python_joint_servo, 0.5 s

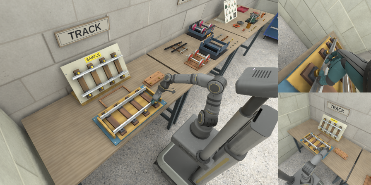R joints 46 8 52 115 40 57 -110, 412 134 58, 12 5 -99, -1 100 5, 16, tips 14 19 91, 14 59 91, 6 36 61. Torso joints 419. Base. Camera -7 750 969, 46 -49 -74, -69 -72 4
arm.servo_j([0.811, 0.144, 0.912, 2.007, 0.703, 0.994, -1.912])
arm.gripper.move(0.016)
arm.move_thumb(0.014, 0.019, 0.091)
arm.move_index(0.014, 0.059, 0.091)
arm.move_middle(0.006, 0.036, 0.061)
torso.move(0.419)
base.move(0.000, 0.000, 0.000)

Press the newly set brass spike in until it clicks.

arm.servo_j([0.783, 0.199, 0.910, 2.036, 0.686, 0.917, -1.926])
